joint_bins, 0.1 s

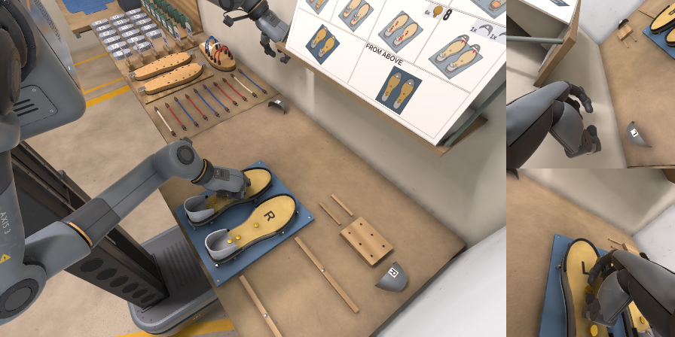R joints -32 21 -39 113 -40 -60 76, 324 -181 883, 0 1 -100, 89 -45 0, 7, tips 17 29 107, 25 61 109, 6 44 68, -13 42 61. L joints 65 50 -79 90 78 -32 -18, 653 79 1057, 21 5 -98, -37 93 -3, 12, tips 17 -26 107, 26 -66 109, 6 -44 75, -13 -40 66. Torso joints 860. Base. Camera 199 -577 1529, 27 54 -79, 86 -51 -6

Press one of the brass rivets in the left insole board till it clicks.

127 128 128 130 128 127 127 20 128 128 128 128 128 128 128 128 128 128 128 128 128 128 128 128 128 128 128 33 128 128 128 128 128 128 128 128 128 128 128 128 128 128 128 128
